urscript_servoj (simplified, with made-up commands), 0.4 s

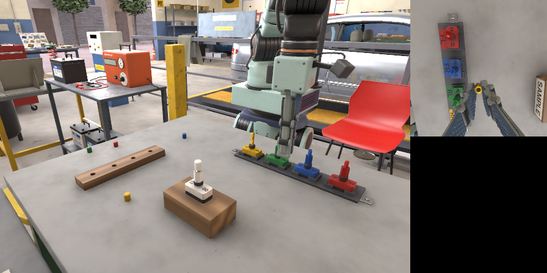R joints -48 31 -16 95 10 54 -73, 448 305 970, 1 0 -100, 98 21 1, 13. Torso joints 357. Base. Camera 917 512 1201, -67 -63 -39, -68 73 -1
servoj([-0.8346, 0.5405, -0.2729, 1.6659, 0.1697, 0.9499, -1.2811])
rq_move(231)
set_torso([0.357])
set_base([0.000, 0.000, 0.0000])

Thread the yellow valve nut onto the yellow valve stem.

servoj([-0.6649, 0.3168, -0.1461, 1.8927, 0.0525, 0.9373, -2.0761])
rq_move(254)
set_torso([0.359])
